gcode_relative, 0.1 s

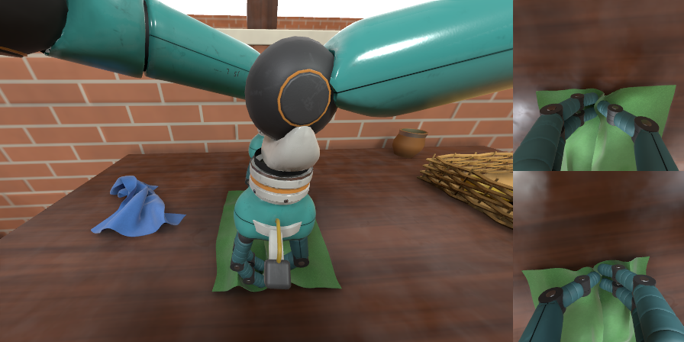R 346 -14 15, 1 5 -100, 2 100 5, 0, tips 0 -6 142, 12 7 144, -12 8 145. L 542 -22 15, 1 7 -100, -2 -100 -7, 0, tips 0 7 142, 12 -9 145, -12 -8 145. Base. Head 0 29. Camera 198 0 260, 88 0 -48, 0 -100 0

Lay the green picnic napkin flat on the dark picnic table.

T1 G91 G1 X-0.2 Y-0.3 Z6.7 A-0.3 B-0.1 C0.0 S0.1
T2 G91 G1 X-0.3 Y-0.2 Z7.1 A-0.7 B0.0 C0.0 S0.0
